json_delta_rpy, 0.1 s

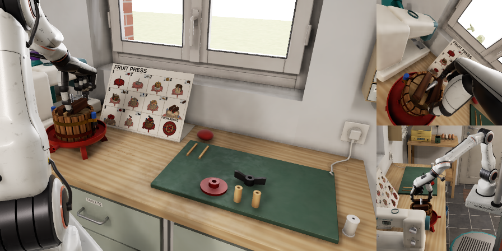R 410 557 198, 3 2 -100, 86 52 4, 59, tips 22 11 177, 22 118 178, 9 64 89, -15 61 79, -31 59 72. Base. Camera -15 -449 582, 65 63 -42, 71 -71 3

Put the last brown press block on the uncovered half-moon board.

{"arm": {"position": {"x": 0.2, "y": 0.0, "z": -4.7}, "grip": 0.32}}
